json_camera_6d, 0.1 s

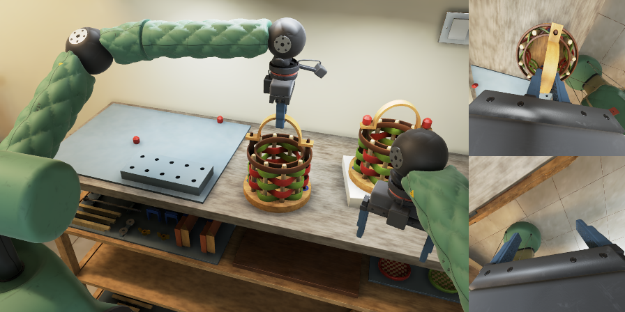R 309 170 771, 1 83 56, 85 29 -44, 110. L 117 -90 989, 1 82 57, -24 55 -80, 21. Camera 718, -1 -82 -57
{"right": {"position": [0.309, 0.170, 0.771], "rotation": [0.531, -0.483, 0.696, 0.847, 0.291, -0.444], "gripper": 0.110}, "left": {"position": [0.117, -0.090, 0.989], "rotation": [0.970, 0.127, -0.207, -0.242, 0.554, -0.796], "gripper": 0.021}}

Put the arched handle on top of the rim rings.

{"right": {"position": [0.309, 0.170, 0.771], "rotation": [0.531, -0.483, 0.697, 0.848, 0.291, -0.444], "gripper": 0.110}, "left": {"position": [0.118, -0.086, 0.993], "rotation": [0.970, 0.128, -0.206, -0.242, 0.554, -0.796], "gripper": 0.000}}
